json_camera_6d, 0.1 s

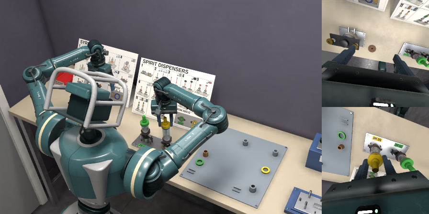R 21 74 1701, 7 78 62, -100 3 8, 41. L -283 -109 1862, 7 78 62, 85 28 -45, 110. Base. Camera 2175, -7 -78 -62
{"right": {"position": [0.021, 0.074, 1.701], "rotation": [-0.048, 0.628, -0.777, -0.996, 0.025, 0.082], "gripper": 0.041}, "left": {"position": [-0.283, -0.109, 1.862], "rotation": [0.528, -0.561, 0.638, 0.846, 0.282, -0.452], "gripper": 0.110}, "base": [0.000, 0.000, 0.000]}

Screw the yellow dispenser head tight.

{"right": {"position": [0.021, 0.074, 1.701], "rotation": [-0.488, 0.568, -0.663, -0.870, -0.254, 0.423], "gripper": 0.035}, "left": {"position": [-0.284, -0.109, 1.862], "rotation": [0.528, -0.561, 0.638, 0.846, 0.282, -0.452], "gripper": 0.110}, "base": [0.000, 0.000, 0.000]}
